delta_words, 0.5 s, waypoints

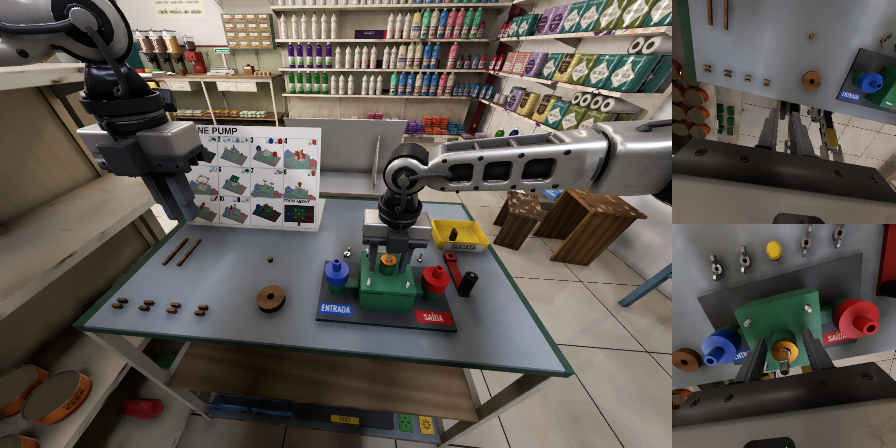R 104 347 308, 0 100 0, 100 0 -9, 50. L -230 190 275, 0 100 1, 100 0 -8, 16. Base. Head -3 38. Camera 452, 0 62 79, 100 0 0

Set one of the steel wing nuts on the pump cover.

R left 6 up 133 away 11 tipaway 0 L right 0 B500500500 E500499
